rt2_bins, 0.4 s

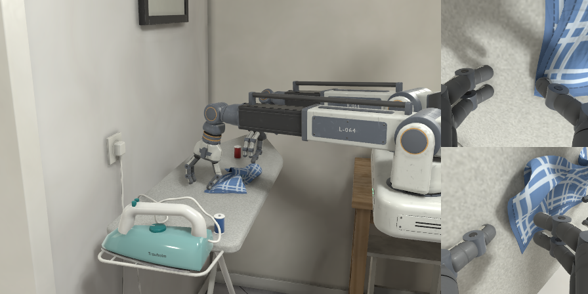R 571 -310 926, 15 61 -78, 17 76 63, 40, tips 0 -29 145, 12 28 147, -12 28 147. L 683 -55 904, 24 -3 -97, -96 13 -24, 45, tips 0 32 145, 12 -30 146, -12 -30 146. Camera 209 1355 1451, 27 -92 -28, -96 -28 0

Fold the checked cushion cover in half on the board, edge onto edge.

0 127 127 129 126 130 124 173 128 128 128 128 128 128 128 128 128 128 128 128 128 128 128 158 128 128 128 128 128 128 128 128 128
